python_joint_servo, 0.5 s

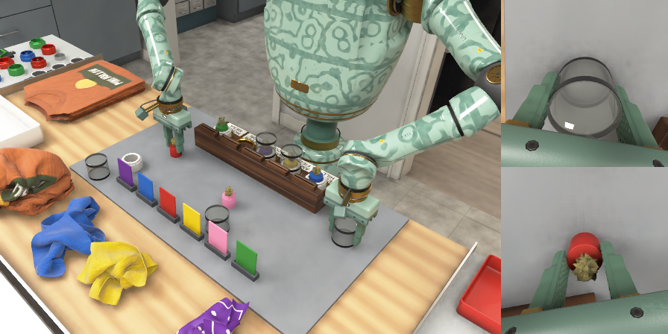R joints 74 43 -108 97 -129 73 -138, 410 -230 894, 0 0 -100, -3 -100 0, 34. L joints 73 57 -113 103 85 -66 73, 370 312 879, 0 0 -100, -2 -100 0, 55. Torso joints 453. Base. Camera 1089 627 1646, -61 -51 -61, -65 76 2
right.servo_j([1.292, 0.758, -1.889, 1.701, -2.260, 1.270, -2.404])
right.gripper.move(0.034)
left.servo_j([1.279, 0.988, -1.965, 1.799, 1.486, -1.147, 1.267])
left.gripper.move(0.055)
torso.move(0.453)
base.move(0.000, 0.000, 0.000)

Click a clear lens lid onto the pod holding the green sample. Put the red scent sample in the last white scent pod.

right.servo_j([1.312, 0.768, -1.888, 1.720, -2.253, 1.287, -2.410])
right.gripper.move(0.031)
left.servo_j([1.392, 1.037, -1.973, 1.912, 1.571, -1.251, 1.352])
left.gripper.move(0.045)
